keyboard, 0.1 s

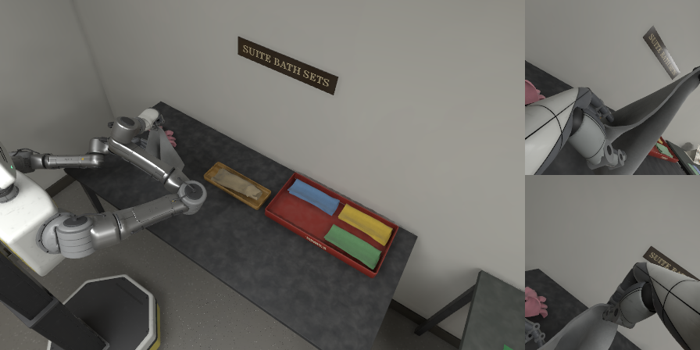R -390 1010 1090, 14 91 40, 39 -42 82, 0, tips 17 39 135, 18 56 136, 7 48 68, -11 47 60. L -465 1209 1111, 85 21 -48, -50 0 -87, 35, tips 13 -15 134, 17 -86 135, 7 -47 81, -11 -44 71. Base. Camera 1433, 4 77 64, 100 -6 0

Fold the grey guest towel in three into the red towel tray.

R> thumb 0 0 1 L> x1
